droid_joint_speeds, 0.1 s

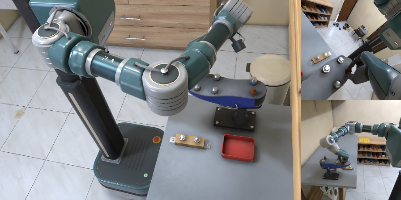R joints 89 19 -93 91 -62 111 55, 417 -16 203, 0 -1 -100, -92 -38 0, 3, tips 12 34 124, 17 60 125, 7 45 63, -10 43 56, -22 42 51. Torso joints 724. Base. Camera 546 -635 896, -29 55 -78, 95 28 -16

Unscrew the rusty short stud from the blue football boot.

[0.01, -0.10, -0.02, 0.03, -0.13, 0.18, -0.38, 1.00, 0.001, -0.021, 0.011, -0.003, 0.024, 0.015, 0.000, 0.000, 0.000, 0.000, 0.000, 0.000, 0.000, 0.000, 0.000, 0.000, 0.000, 0.000, 0.00]
